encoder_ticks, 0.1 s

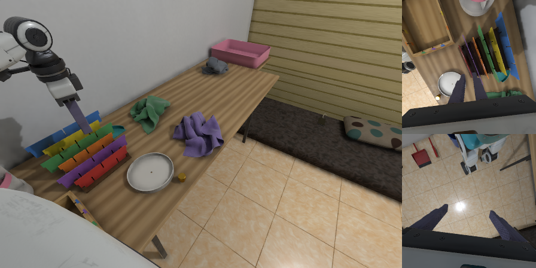R joints 115 70 -81 126 -63 110 -83, 309 -291 344, 0 0 -100, 58 81 0, 128. L joints -44 84 57 99 88 -104 -17, 338 549 224, 0 0 -100, 37 93 0, 22. Torso joints 389. Base. Camera 143 37 582, 64 33 -69, 46 -89 0
3356,2848,1129,3481,1334,3305,1103,128,1546,3004,2696,3177,3047,870,1852,22,389,0,0,2048

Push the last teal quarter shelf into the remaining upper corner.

3353,2841,1127,3474,1330,3304,1102,128,1546,3003,2694,3175,3047,873,1849,22,389,2,0,2044
